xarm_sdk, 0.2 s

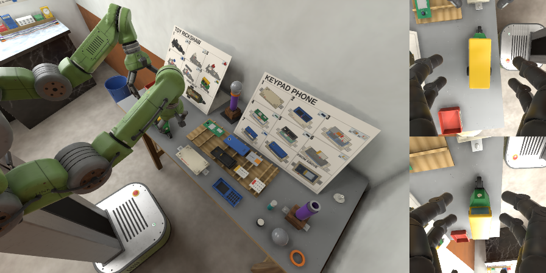R 443 -46 146, 1 31 -95, -100 2 0, 67, tips 18 -42 146, 18 41 147, -18 41 147, -18 -41 147. L 447 100 212, 0 -34 -94, -100 2 0, 97, tips 18 56 146, 18 -57 146, -18 -57 146, -18 57 146. Base. Camera 255 -529 721, 35 47 -81, 79 -61 -1
right.set_servo_cartesian([443.1, -45.8, 146.3, -179.9, 18.0, -90.8])
right.set_gripper_position(454)
right.move_thumb(18.4, -42.0, 146.5)
right.move_index(18.4, 41.4, 146.9)
right.move_middle(-18.4, 41.4, 146.9)
right.move_ring(-18.4, -41.4, 146.9)
left.set_servo_cartesian([446.5, 100.3, 212.2, -179.9, -20.1, -91.1])
left.set_gripper_position(652)
left.move_thumb(18.4, 56.1, 146.2)
left.move_index(18.4, -56.7, 146.5)
left.move_middle(-18.4, -56.7, 146.5)
left.move_ring(-18.4, 56.6, 146.5)
base.move(0.0, 0.0, 0.0)

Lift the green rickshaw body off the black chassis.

right.set_servo_cartesian([443.3, -46.2, 123.4, -179.8, 18.1, -90.8])
right.set_gripper_position(456)
right.move_thumb(18.4, -42.1, 146.4)
right.move_index(18.4, 41.3, 146.8)
right.move_middle(-18.4, 41.3, 146.8)
right.move_ring(-18.4, -41.3, 146.8)
left.set_servo_cartesian([447.2, 100.7, 189.1, -179.8, -20.1, -91.1])
left.set_gripper_position(649)
left.move_index(18.4, -56.2, 146.2)
left.move_middle(-18.4, -56.2, 146.2)
left.move_ring(-18.4, 56.2, 146.2)
base.move(-0.1, -0.1, 0.0)
